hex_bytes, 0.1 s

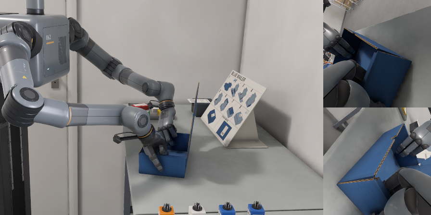R 25 566 1265, 42 89 -19, 21 11 97, 7, tips 16 34 123, 24 57 123, 6 58 123, -14 42 53. L 72 563 1502, 46 89 -3, 31 -13 94, 3, tips 17 -39 123, 25 -60 123, 6 -57 123, -14 -43 56. Base. Camera 600, 1 27 96, 100 -5 0

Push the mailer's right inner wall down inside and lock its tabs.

800800800800800800F1E7FD7F47FD80180E8068008008008008008008027FC7FA800800800FFF800800800800800800800800800800800800800800800
